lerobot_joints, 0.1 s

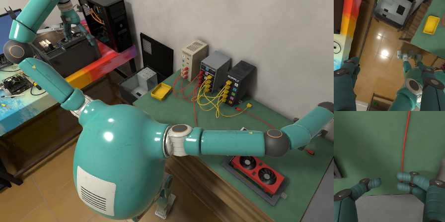R joints 93 109 -83 56 107 -82 -10, 389 -747 880, -4 -11 -99, 94 -34 0, 30, tips 0 -24 129, 12 23 131, -12 23 131. L joints 47 146 5 83 -35 115 -77, 329 389 1221, 0 0 -100, 0 -100 0, 126, tips 0 75 145, 12 -74 147, -12 -74 147. Torso joints 362. Base. Camera -264 -366 1722, 55 28 -79, 41 -91 -4
{"right_j1.pos": 93.4, "right_j2.pos": 108.5, "right_j3.pos": -83.1, "right_j4.pos": 55.7, "right_j5.pos": 106.8, "right_j6.pos": -82.4, "right_j7.pos": -10.0, "right_grip.pos": 23, "right_thumb_x.pos": 0.0, "right_thumb_y.pos": -23.9, "right_thumb_z.pos": 129.1, "right_index_x.pos": 11.5, "right_index_y.pos": 22.9, "right_index_z.pos": 130.7, "right_middle_x.pos": -11.5, "right_middle_y.pos": 22.8, "right_middle_z.pos": 130.5, "left_j1.pos": 47.3, "left_j2.pos": 146.3, "left_j3.pos": 4.6, "left_j4.pos": 83.3, "left_j5.pos": -35.4, "left_j6.pos": 115.1, "left_j7.pos": -76.9, "left_grip.pos": 100, "left_thumb_x.pos": 0.0, "left_thumb_y.pos": 75.1, "left_thumb_z.pos": 145.4, "left_index_x.pos": 11.5, "left_index_y.pos": -74.1, "left_index_z.pos": 146.5, "left_middle_x.pos": -11.5, "left_middle_y.pos": -74.1, "left_middle_z.pos": 146.5, "t1.pos": 361.6, "forward.pos": 0.0, "left.pos": 0.0, "turn_left.pos": 0.0}

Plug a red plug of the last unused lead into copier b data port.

{"right_j1.pos": 93.4, "right_j2.pos": 108.6, "right_j3.pos": -83.0, "right_j4.pos": 55.9, "right_j5.pos": 106.8, "right_j6.pos": -82.5, "right_j7.pos": -9.9, "right_grip.pos": 24, "right_thumb_x.pos": 0.0, "right_thumb_y.pos": -24.1, "right_thumb_z.pos": 129.2, "right_index_x.pos": 11.5, "right_index_y.pos": 23.2, "right_index_z.pos": 130.9, "right_middle_x.pos": -11.5, "right_middle_y.pos": 23.1, "right_middle_z.pos": 130.7, "left_j1.pos": 47.4, "left_j2.pos": 146.2, "left_j3.pos": 4.5, "left_j4.pos": 83.3, "left_j5.pos": -35.5, "left_j6.pos": 115.2, "left_j7.pos": -77.0, "left_grip.pos": 100, "left_thumb_x.pos": 0.0, "left_thumb_y.pos": 75.1, "left_thumb_z.pos": 145.4, "left_index_x.pos": 11.5, "left_index_y.pos": -74.1, "left_index_z.pos": 146.5, "left_middle_x.pos": -11.5, "left_middle_y.pos": -74.1, "left_middle_z.pos": 146.5, "t1.pos": 361.6, "forward.pos": 10.9, "left.pos": -28.2, "turn_left.pos": 0.0}
